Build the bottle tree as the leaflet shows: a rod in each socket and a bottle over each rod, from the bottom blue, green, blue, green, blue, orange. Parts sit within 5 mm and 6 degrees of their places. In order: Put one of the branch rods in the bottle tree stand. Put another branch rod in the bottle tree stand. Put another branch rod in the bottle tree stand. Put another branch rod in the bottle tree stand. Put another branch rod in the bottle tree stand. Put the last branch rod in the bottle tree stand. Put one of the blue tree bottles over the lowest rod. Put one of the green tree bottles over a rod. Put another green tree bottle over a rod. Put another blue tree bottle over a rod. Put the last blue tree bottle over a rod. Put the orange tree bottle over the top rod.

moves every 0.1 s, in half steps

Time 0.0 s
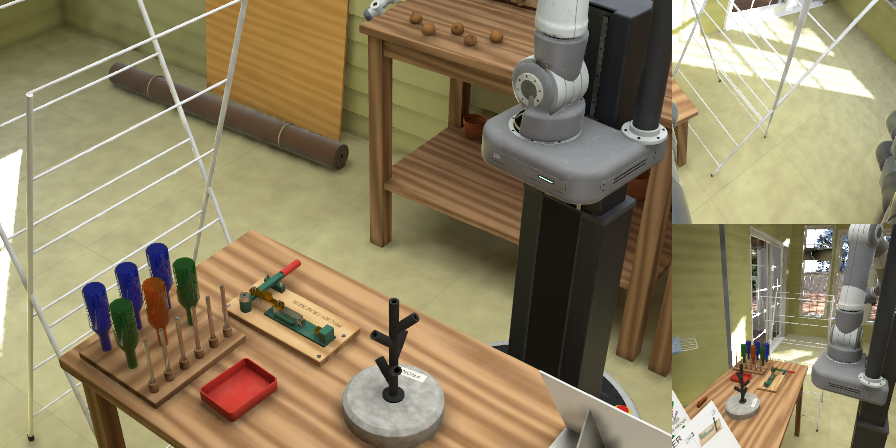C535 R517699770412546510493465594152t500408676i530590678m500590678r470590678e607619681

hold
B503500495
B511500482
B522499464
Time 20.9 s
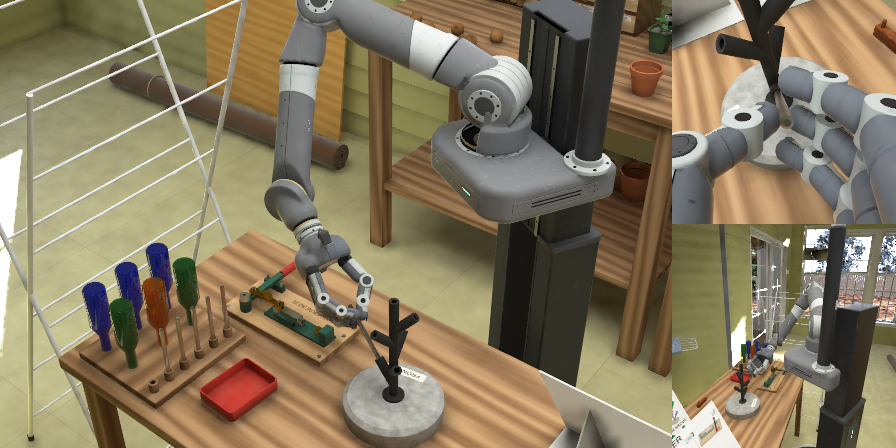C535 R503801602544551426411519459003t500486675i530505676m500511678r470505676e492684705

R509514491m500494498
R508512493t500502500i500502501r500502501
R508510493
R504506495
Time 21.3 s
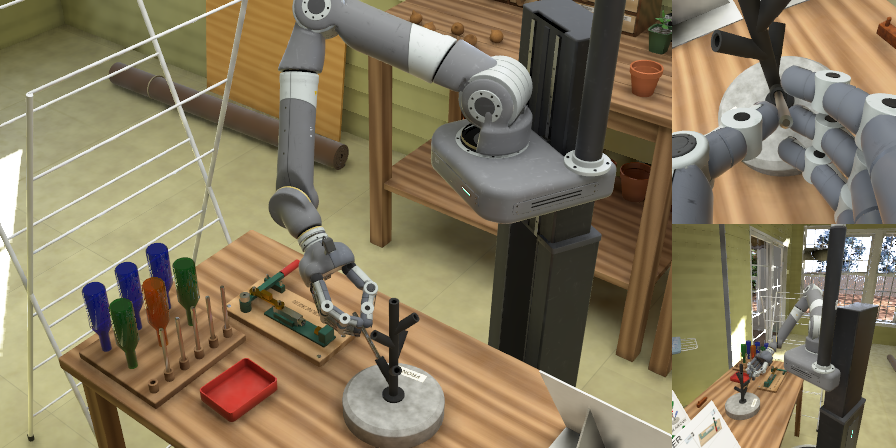C535 R505804600544551426411519459003t500485676i530507677m500511678r470507677e491687704

hold
hold
hold
Rt500502499m500497499
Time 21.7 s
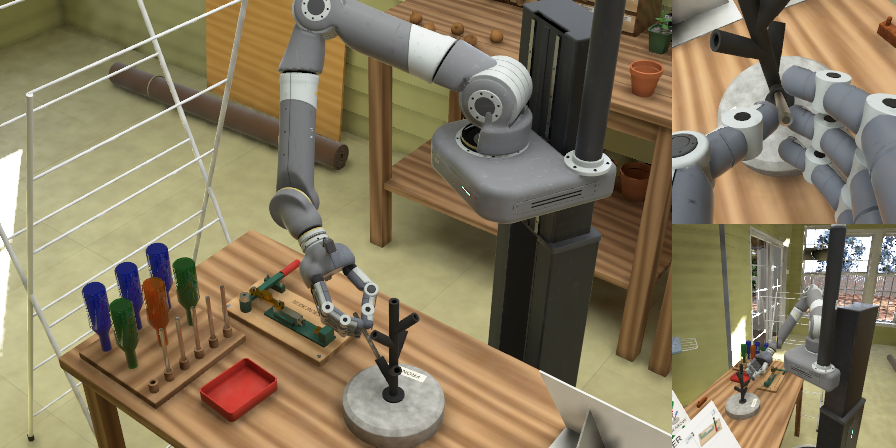C535 R505804600544551426411519460002t500485676i530507677m500510678r470507677e491687704

R500498500t500499500m500501500
Rt500498500i500502500m500503500r500502500
Rt500496500i500503500m500505500r500503500
Rt500495500i500505500m500505500r500505500
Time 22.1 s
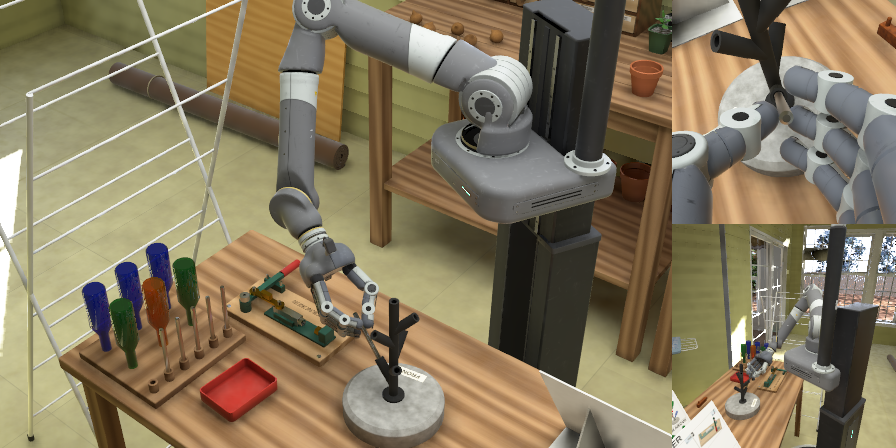C535 R505804600544551426411519460007t500483676i530509677m500513678r470509677e491687704

Rt500492500i500510500m500509500r500510500
Rt500488500i500516501m500513500r500516501
Rt500491500i500514501r500514501
hold
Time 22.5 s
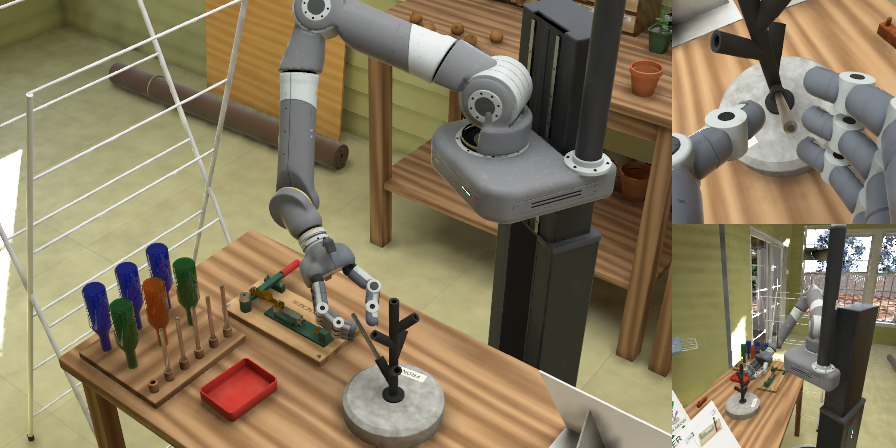C535 R505804600544551426411519459029t500473676i530524678m500525678r470524678e491687704

R491488509
R479470523t500501500i500500501m500500501r500499500
R464462528499494506500i500499500r500499500
R448466523502486514500t500505499i500498500m500498500r500498500
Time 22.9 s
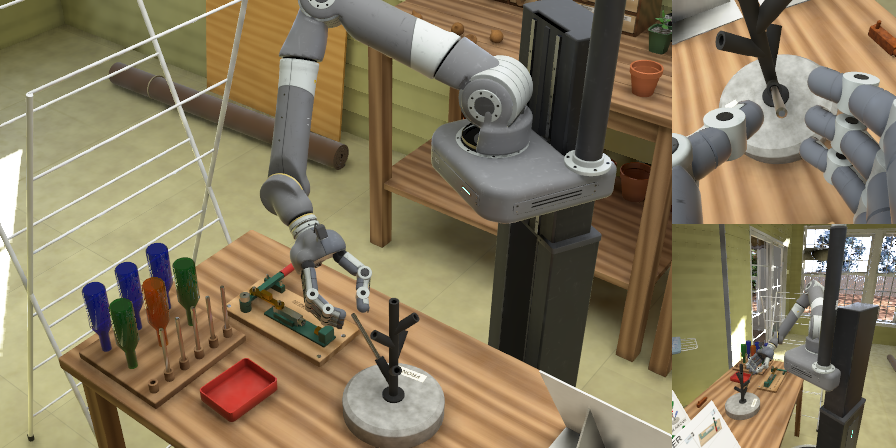C535 R499798605544553428411516457030t500473676i530525678m500526678r470525678e494681705

R440478511505482522500t500502499r500499500
R438492501507478527500t500505498i500497499m500497499r500498499
R441498495507476527500t500499500i500499500m500499500r500501500
R441500495507476527500t500503500i500498500m500498500r500499500
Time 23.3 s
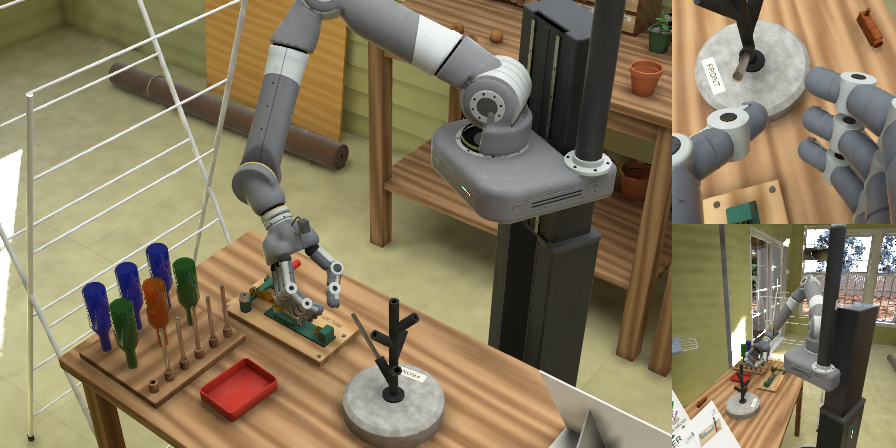C535 R486796606544565438418501443025t500476675i530523678m500524678r470524677e494673696

R441500495507478529500t500505499i500497499m500497499r500497500
R443498496507478529500t500508498i500496499m500496499r500495499
R443498496508476530500t500498501i500501500m500500501r500500501
R441500495508476530500m500501501r500502501
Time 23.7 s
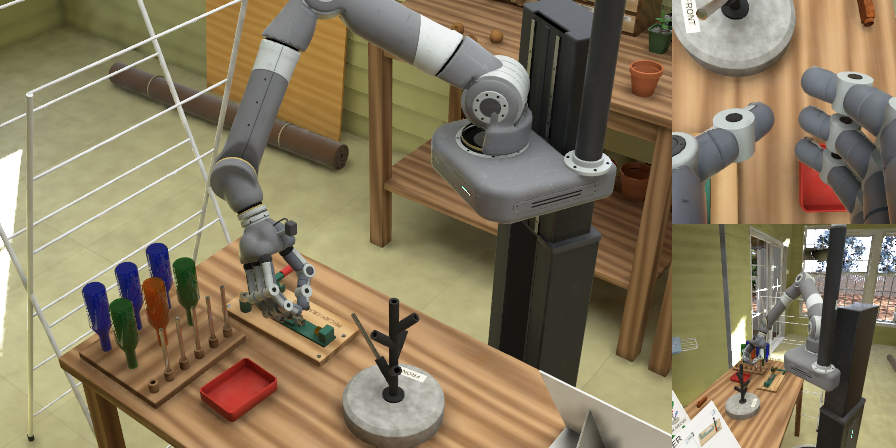C535 R473796605538577450431488429019t500479675i530521677m500522678r470521678e493669687

R441500495507478529500
R443498496507478529500r500501500
R444498497508476530500
R445500495508476530500t500499500
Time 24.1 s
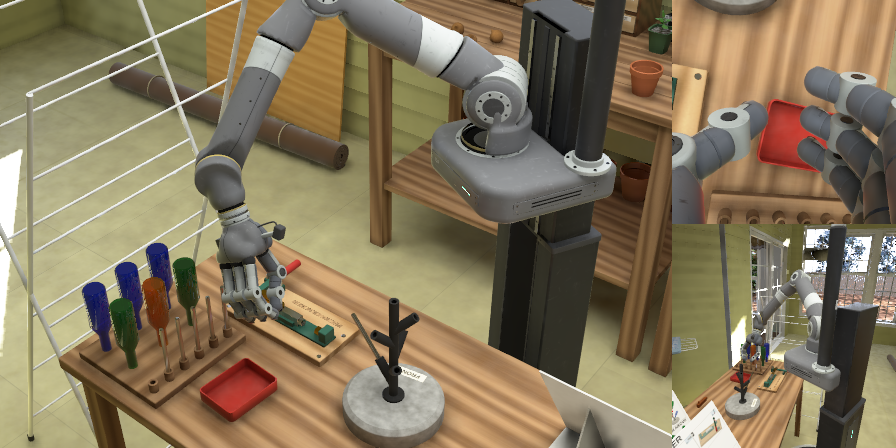C535 R460796605528587460449479417024t500476676i530523678m500522678r470523678e493667679

R443500494508478530500
R442500498508478530500
R442500498506478531500
R445500495506478531500
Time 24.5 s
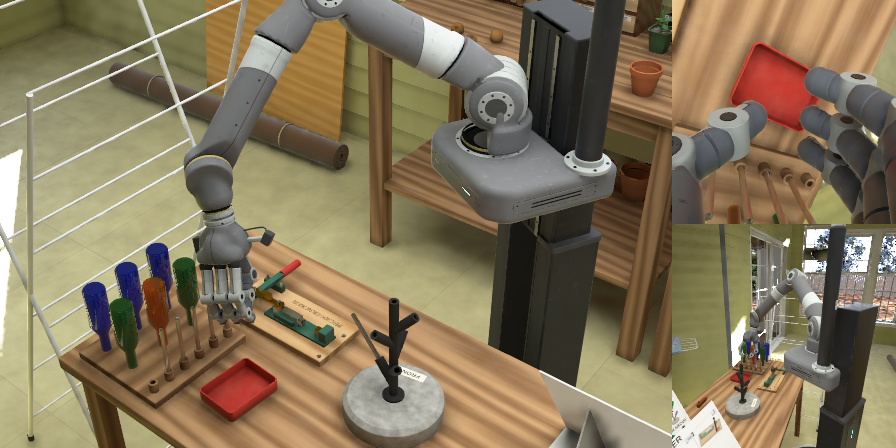C535 R446796604514594468470474408024t500475676i530523678m500522678r470523678e494665673

R444500497508476530500
R444500497508476530500
R444500497507478529500
R444500497507478529500
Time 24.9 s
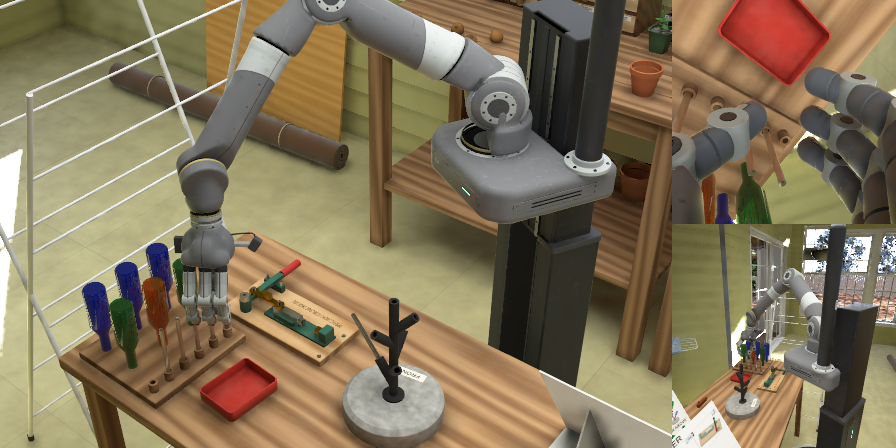C535 R434797604498597475492475404024t500475676i530523678m500522678r470523678e494664667

R444500497508478530500
R444500497508478532500
R444502497506476531500
R444502499507476529500
